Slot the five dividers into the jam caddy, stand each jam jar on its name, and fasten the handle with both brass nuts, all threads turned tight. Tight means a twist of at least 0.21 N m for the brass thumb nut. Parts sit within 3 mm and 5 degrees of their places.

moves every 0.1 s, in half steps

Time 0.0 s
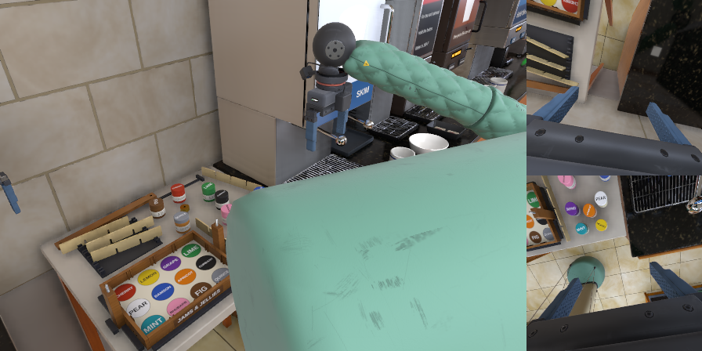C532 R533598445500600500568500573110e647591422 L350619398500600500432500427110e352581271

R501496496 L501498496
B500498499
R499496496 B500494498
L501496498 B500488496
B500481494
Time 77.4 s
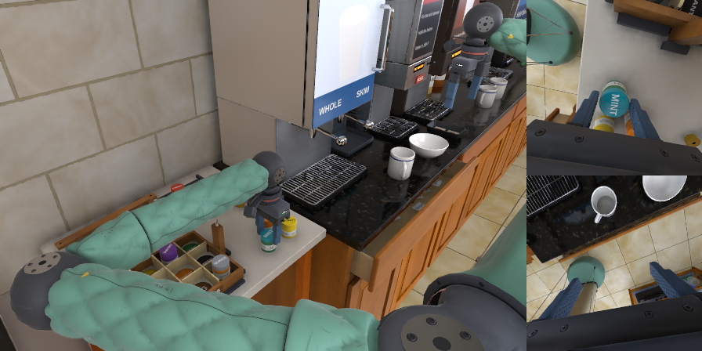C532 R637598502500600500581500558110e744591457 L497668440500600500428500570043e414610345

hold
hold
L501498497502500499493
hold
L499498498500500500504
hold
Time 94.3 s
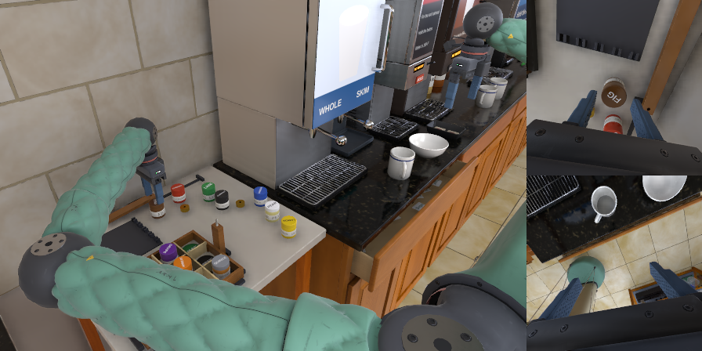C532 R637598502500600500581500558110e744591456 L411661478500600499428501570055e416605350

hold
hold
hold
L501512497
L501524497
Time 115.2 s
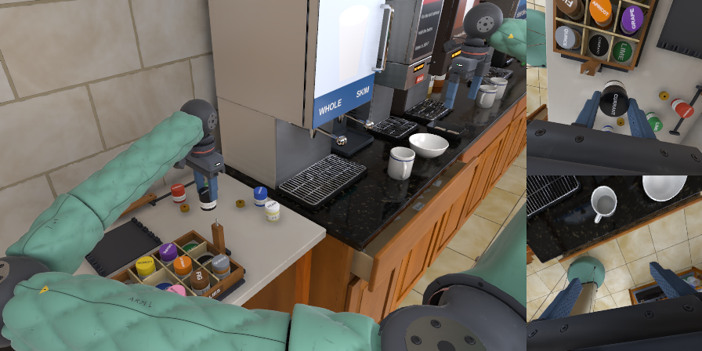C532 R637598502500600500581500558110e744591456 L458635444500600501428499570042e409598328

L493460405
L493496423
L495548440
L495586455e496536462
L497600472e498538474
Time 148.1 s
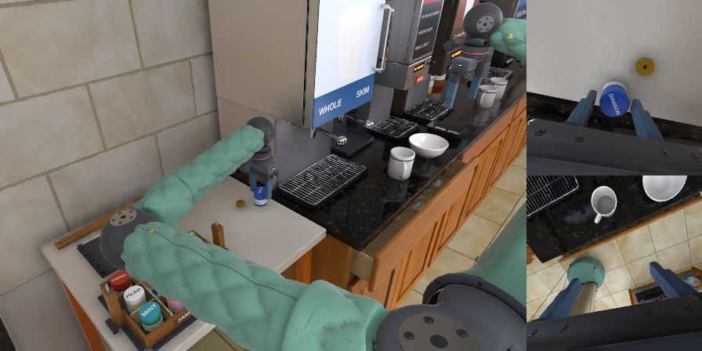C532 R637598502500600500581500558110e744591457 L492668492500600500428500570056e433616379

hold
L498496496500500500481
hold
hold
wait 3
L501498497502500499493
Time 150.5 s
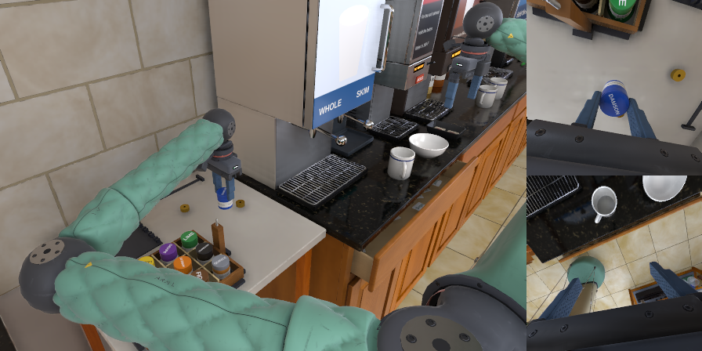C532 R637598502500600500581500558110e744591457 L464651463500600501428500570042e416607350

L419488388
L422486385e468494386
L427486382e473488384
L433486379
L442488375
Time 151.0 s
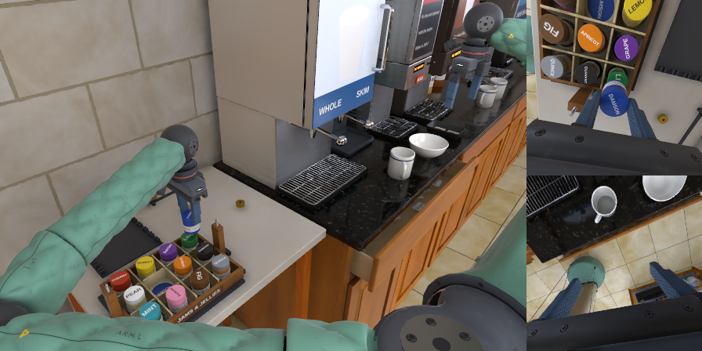C532 R637598502500600500581500558110e744591456 L445648434500600501428500570042e407606317

L446488370
L453492371
L456500377
L463518395e508496395
L472536422
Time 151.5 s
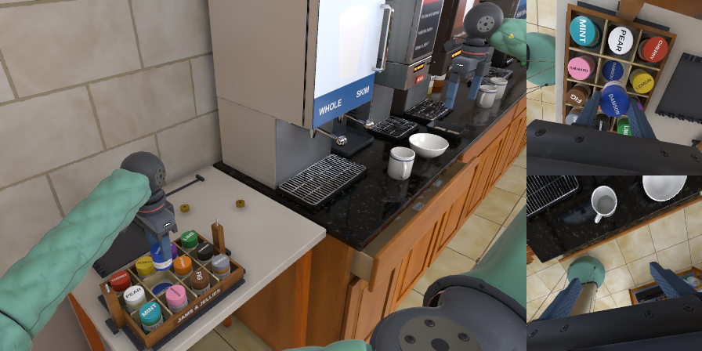C532 R637597502500600500581500558110e744591456 L434650404500600501428500570042e407604283

L486538458
L493532481
L497516495
L501504497
hold
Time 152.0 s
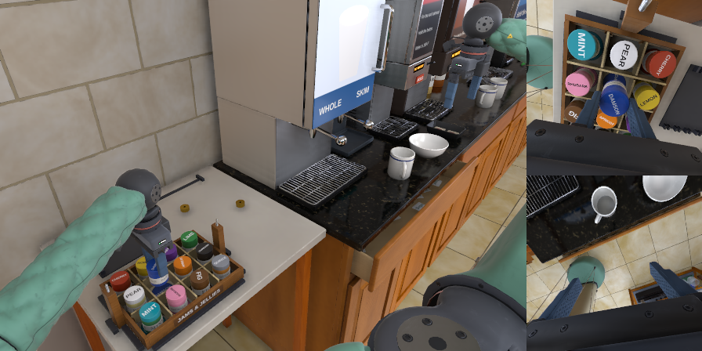C532 R636598502500600500581500558110e744591457 L433656400500600500428500570042e408606276

L501496497
L499500498
L499514498
L499528498
L501540497
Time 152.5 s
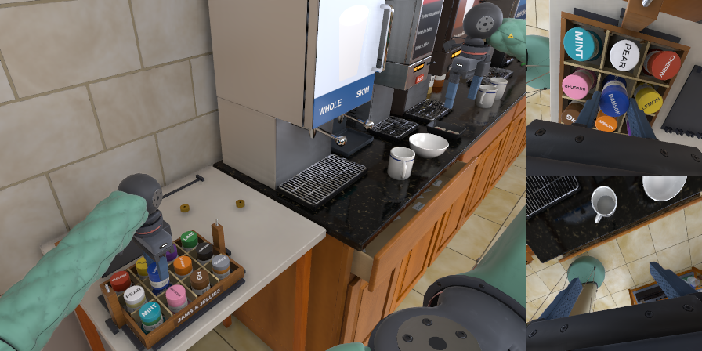C532 R637598502500600500581500558110e744591457 L433660401500600500428500570042e408607276

L501542497
L501530497
L498518496
hold
L501500497
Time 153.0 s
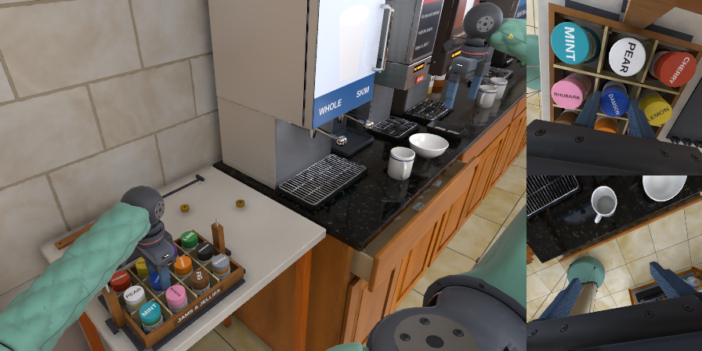C532 R637598502500600500581500558110e744591456 L433666400500600500428500570042e408609276

hold
hold
L499498498500500500540
L499498498500500500540
L499498498500500500540
L501498497500500500540
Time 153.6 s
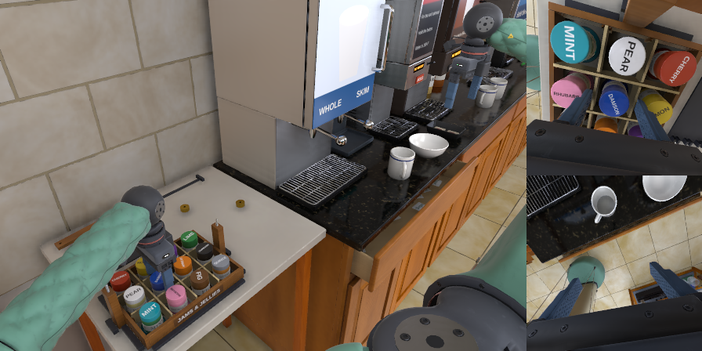C532 R637598502500600500581500558110e744591456 L433666401500600500428500570080e408609277

hold
hold
L500498496
L498488496
L496474500
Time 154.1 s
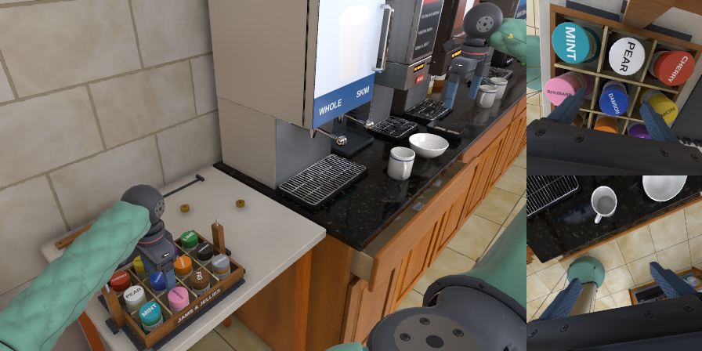C532 R637598502500600500581500558110e744591456 L433665401500600500428500570088e408609276

L475464517
L450462539e493490544
L419474565e490492561
L393492585e490500583
L383502592e493510593
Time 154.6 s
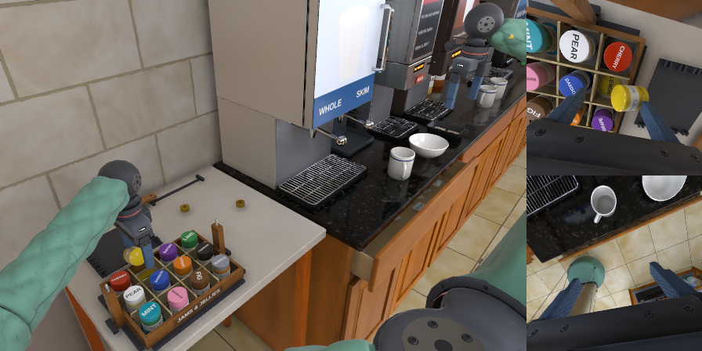C532 R637598502500600500581500558110e744590457 L415658415500600500428500570088e407607287

L379500594500498500500e496508598
L384492590e498500604
L389490587e503502608
L386488590e507502622
L388492590e513496623
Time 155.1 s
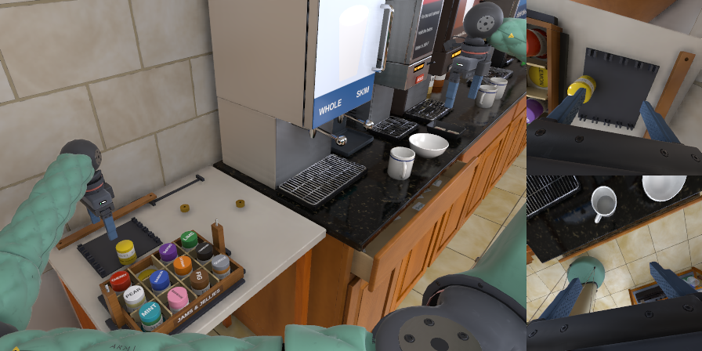C532 R637597502500600500581500558110e744591456 L386657439501600500428501569088e407607311

L396496583
L411496572
L435496548
L458494528
L480494510
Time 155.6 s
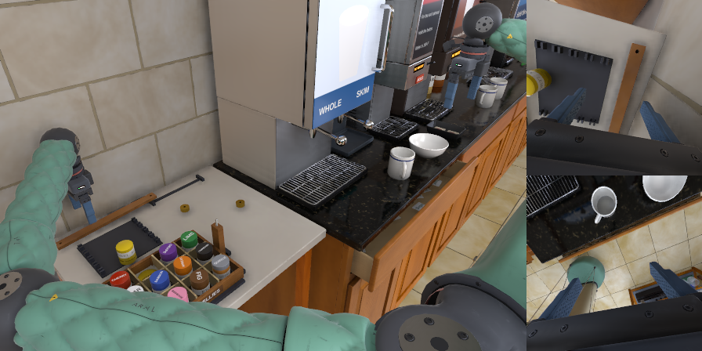C532 R637598502500600500581500558110e744591456 L368656453500600500428500569088e410606332

hold
L499498498
hold
hold
hold
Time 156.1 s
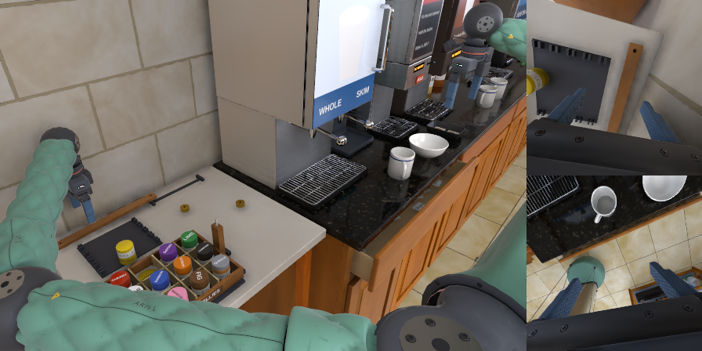C532 R637598502500600500581500558110e744591456 L368656454500600500428500569088e410606333

L510508506
L521520516
L539542537
L552558550e520526557
L551564548
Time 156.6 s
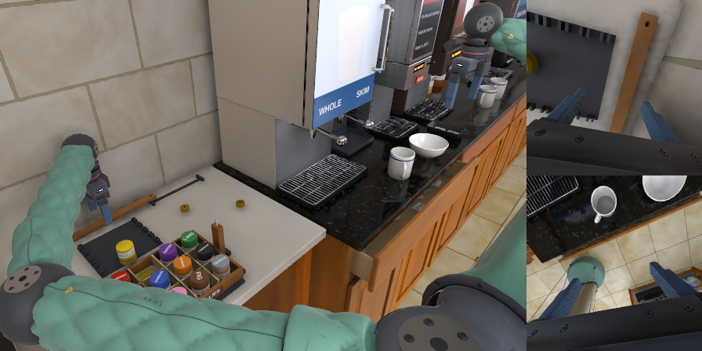C532 R637598502500600500581500558110e744591456 L377666462500600500428500569088e412610339

L538556535
L517542516
L505528502
L500514496
hold
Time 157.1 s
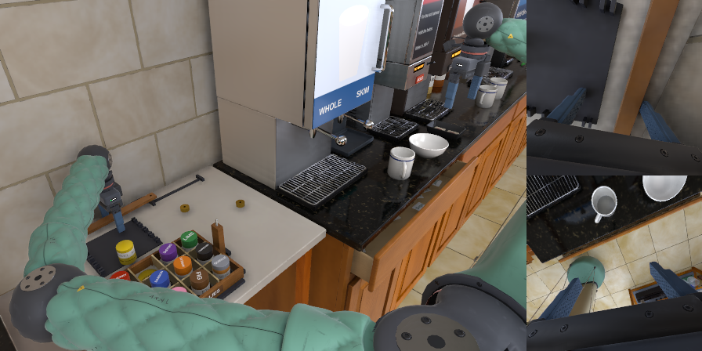C532 R637598502500600500581500558110e744591456 L380675466500600500428500569088e414614343

hold
hold
hold
hold
L500496496500500500460
L500496496500500500460
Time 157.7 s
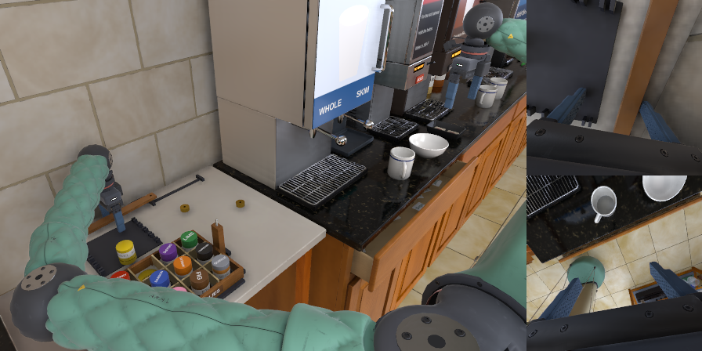C532 R637598502500600500581500558110e744591456 L380675466500600500428500569088e414614343

L501498497500500500460
L499498498500500500460
L499498498500500500460
L500496496500500500460
L501498497500500500460
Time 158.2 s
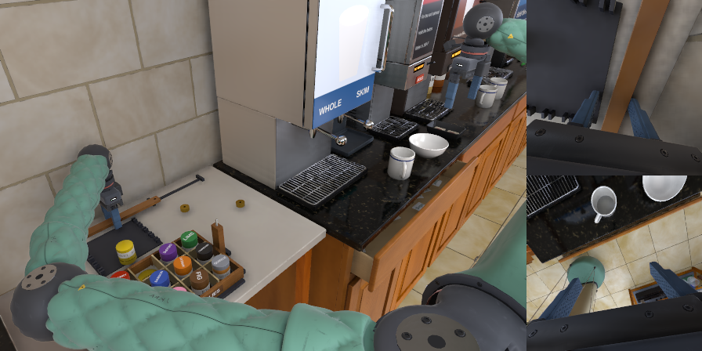C532 R637598502500600500581500558110e744591456 L380675466500600500428500569048e414614343

L500498496502500499460
hold
L498496496500500500469
hold
hold
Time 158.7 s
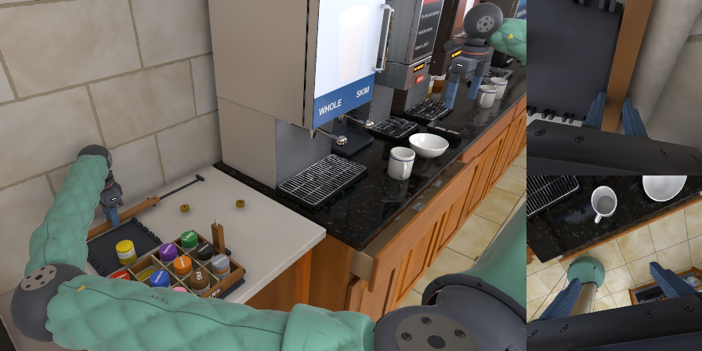C532 R637598502500600500581500558110e744591456 L380675466500600500428500569027e414614343

hold
hold
L500488496
L504478494
L519468479
L538462461
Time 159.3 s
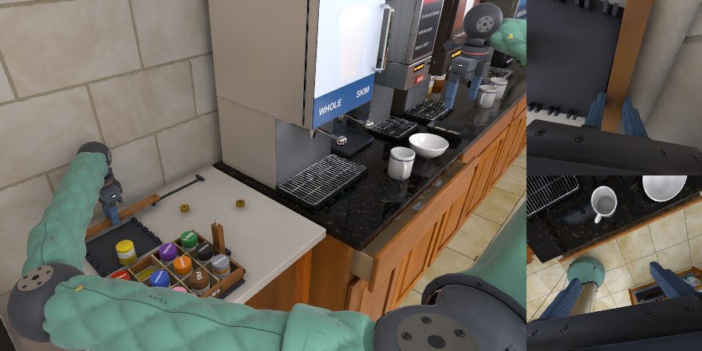C532 R637598502500600500581500558110e744591456 L381672465500600500428500569027e413613341

L560456436e481486440
L575450418e478482426
L586448408497500499500e481482418
L593446404
L594448406497500499500
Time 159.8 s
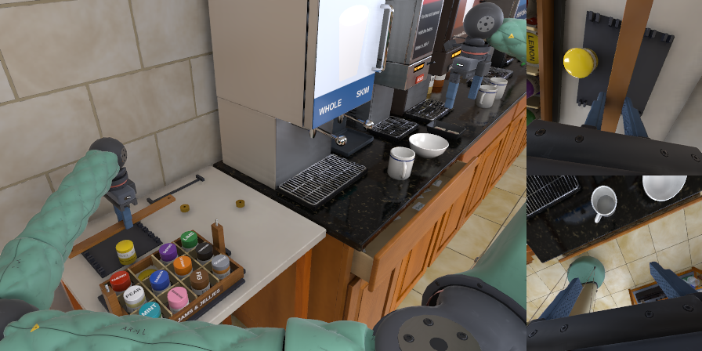C532 R637598502500600500581500558110e744591456 L401660445499600500428499569027e408608318

L591448405498500501500
L592448402e494480429
L592446402497502499500
L593448404
L591450405497500499500
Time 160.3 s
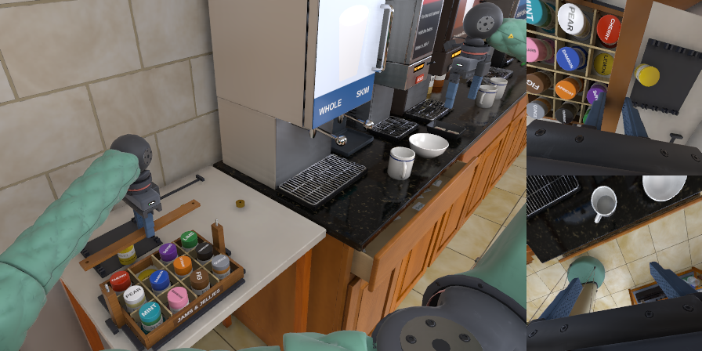C532 R637598502500600500581500558110e744591456 L424647422497600499428499570027e406604298

L580462415
L565478429497500499500
L542498454e502498481
L522510473e502500495
L510510488e500500500
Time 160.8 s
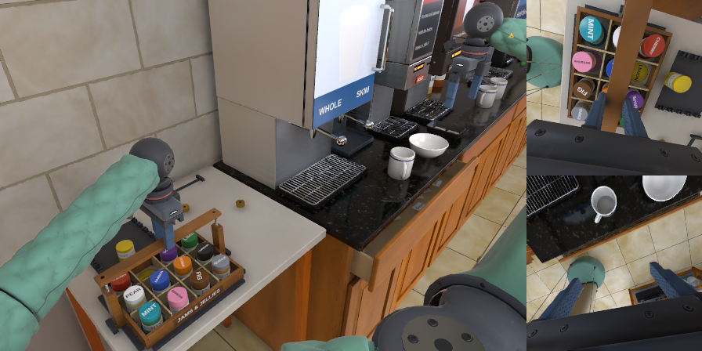C532 R637597502500600500581500558110e744590456 L438643407497600497428500570027e407602287

hold
hold
hold
hold
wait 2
L498500496
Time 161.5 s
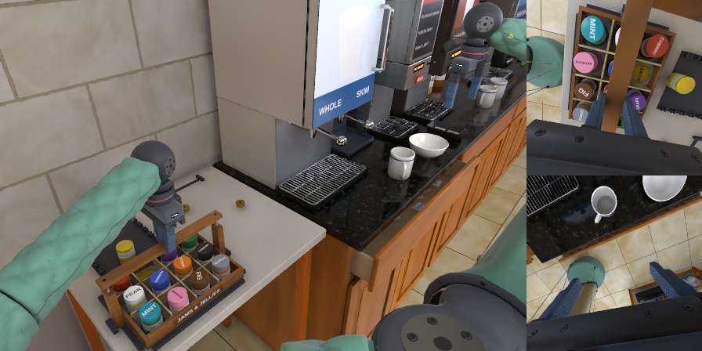C532 R637598502500600500581500558110e744590456 L439644406497600497428500570027e407602287

L498504496
L498508496498502501500
L498510496
L499510498500500500500
L501498497500500500500
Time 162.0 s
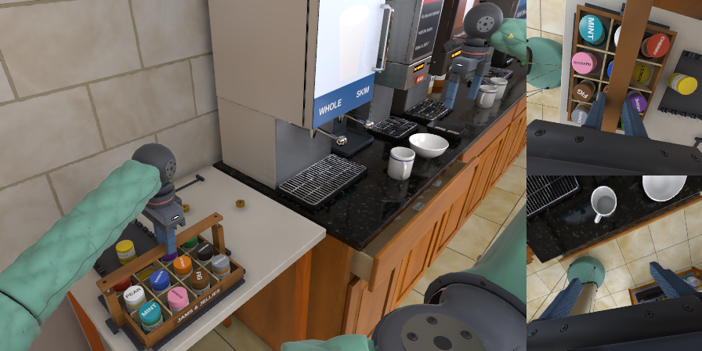C532 R637598502500600500581500558110e744590456 L439646407497600497429500570027e407603287

L498496496
hold
hold
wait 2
L501496497
L501484497
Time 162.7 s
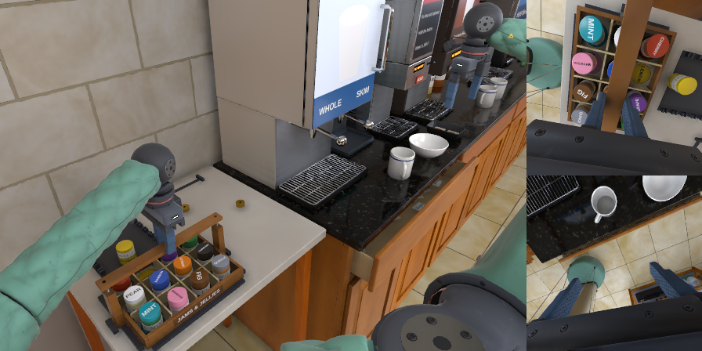C532 R637598502500600500581500558110e744590456 L439645406497600497429500570027e407603287

L501472502
L504468521
L507478546
L512502577
L515528600
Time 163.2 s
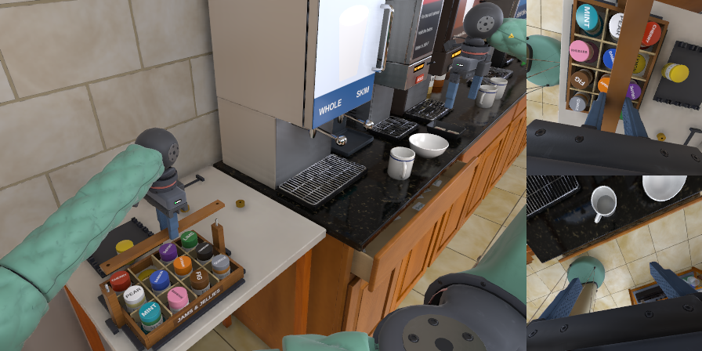C532 R637598502500600500581500558110e744590456 L440641416497600497429500570027e406602297

L518548616e506524623
L519552618e512524622
L519554618e519524627
L519556618
L517558619503498501500
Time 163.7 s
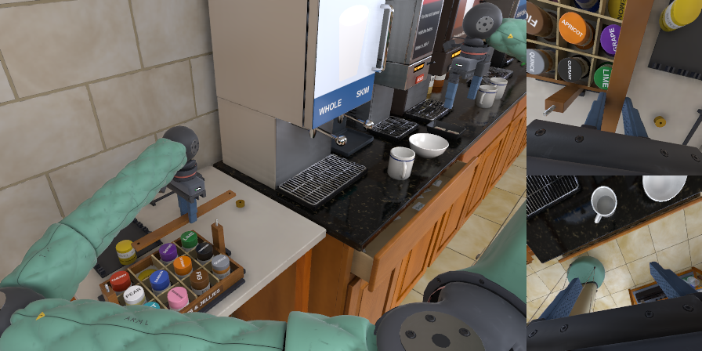C532 R637598502500600500581500558110e744590456 L445655446497600496429501570027e409608327

L518558621
L519556618
L518556612
L514552591e542524593
L509544567e536520572
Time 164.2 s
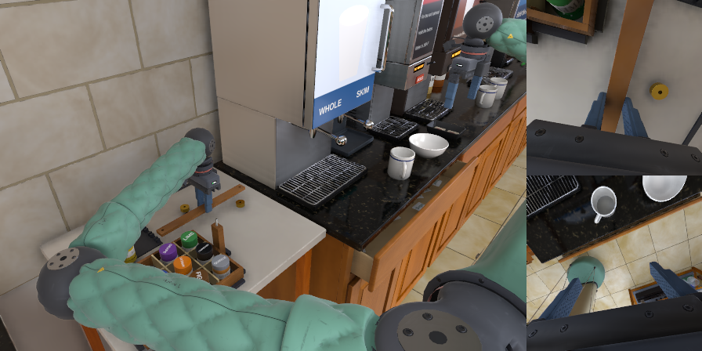C532 R637598502500600500581500558110e744590456 L449670476498600496428501569027e419615355

L504532538e526518547
L500522518e518514531
L498516505501500502500
L499512503
hold
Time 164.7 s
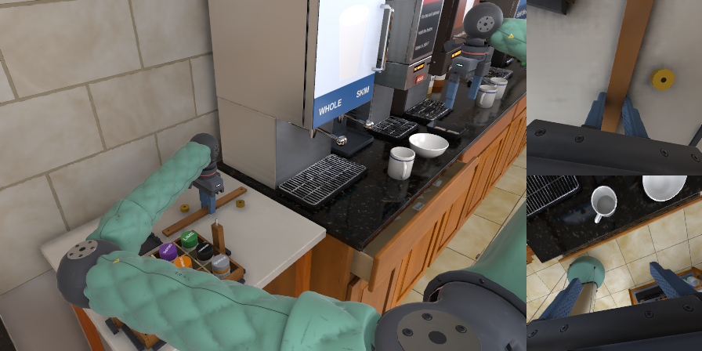C532 R637598502500600500581500558110e744590456 L450677482497600497428500570027e422618360

hold
hold
hold
L500498496500500500535
hold
hold
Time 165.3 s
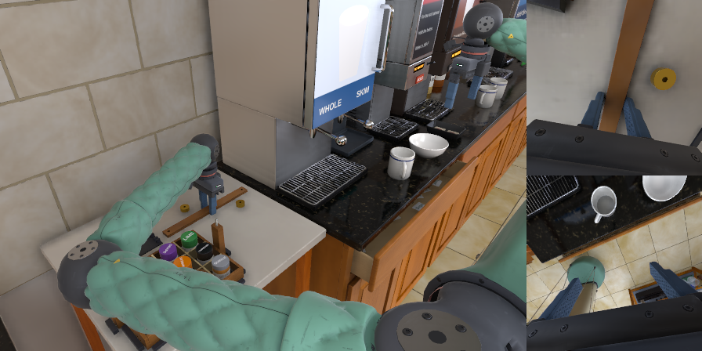C532 R637598502500600500581500558110e744590456 L450677482497600497428500569044e422618360

hold
hold
hold
L499492498
L499482498
L494470487500504500500
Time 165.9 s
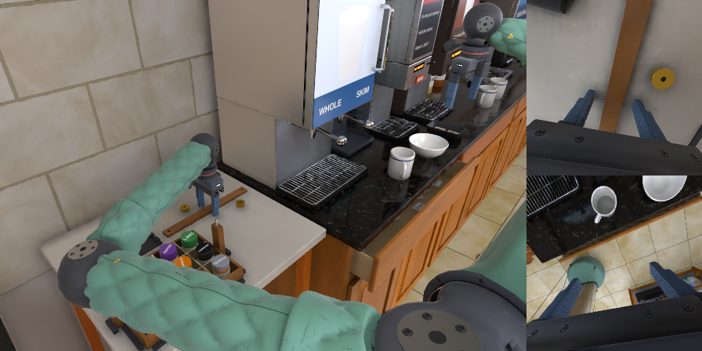C532 R637598502500600500581500558110e744590456 L450676482497600497428500570062e422617360

L484462468497510504500
L469462442493522508500
L453464419489538514500
L446474411487550520500e474466448
L447482412485556523500e476464447
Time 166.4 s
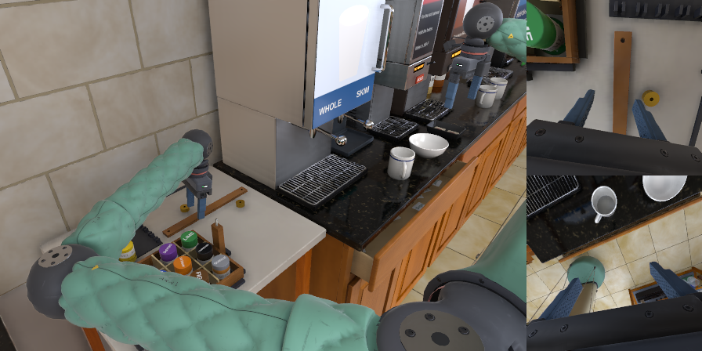C532 R637598502500600500581500558110e744590456 L441668467486599492448499585062e416610349

L450484422488558524500e478466448
L452486428489560528500e478468444
L452484432494560528500
L455484433496560529500
L453482434500558527500
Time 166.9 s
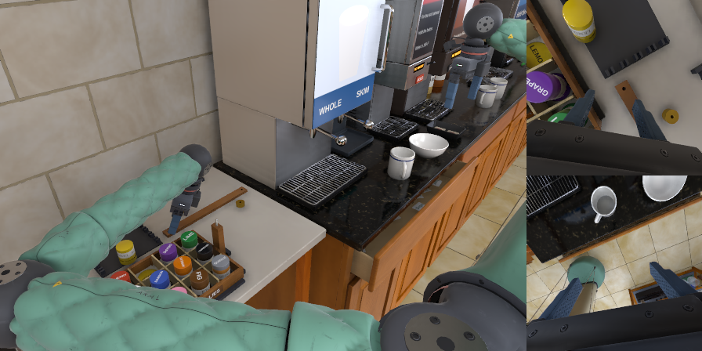C532 R637598502500600500581500558110e744590456 L429664449460592500499500600062e409602330

L457484437503558528500
L457484437506558526500
L458484434509558527500
L454484431511556526500e494494364
L451486429513554522500e503494353
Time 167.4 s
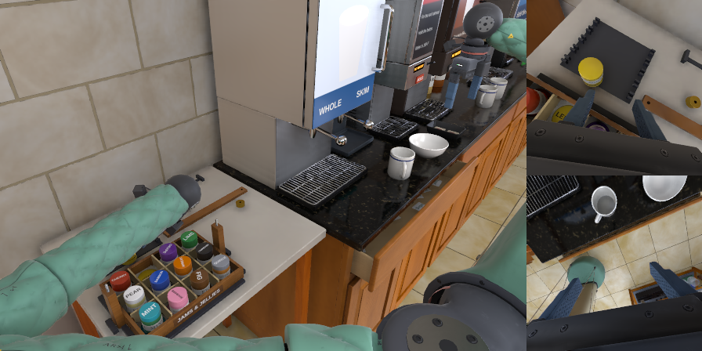C532 R637598502500600500581500558110e744590456 L418661433446579530549500587062e406599298

L453492437513544516500
L456504453510532511500
L467510479506520508500
L474516497
L486516507
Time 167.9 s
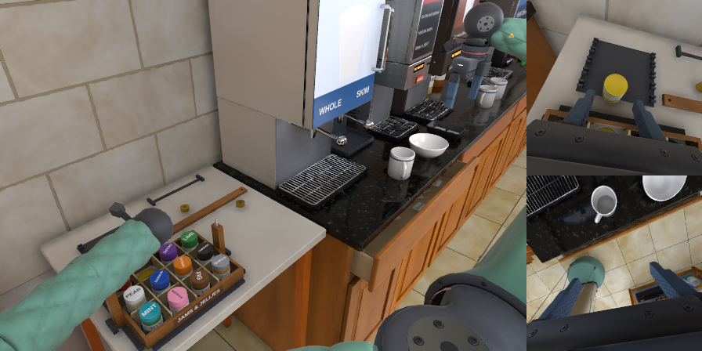C532 R637598502500600500581500558110e744590456 L408662424449571549569500572062e408599276

hold
L499500498
hold
L500496496500502500500
hold
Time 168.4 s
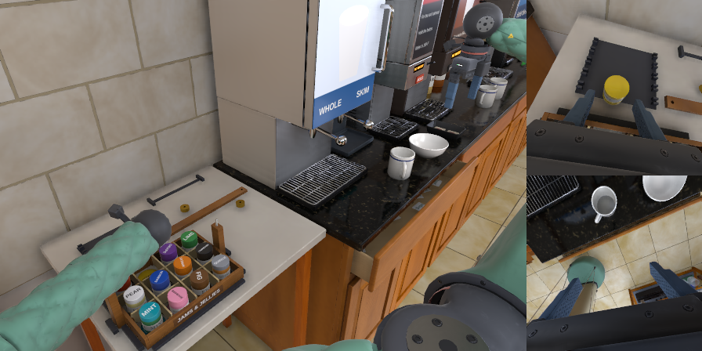C532 R637598502500600500581500558110e744590456 L407663424449571549570500572062e408600276

hold
hold
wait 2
L501498497
hold
hold
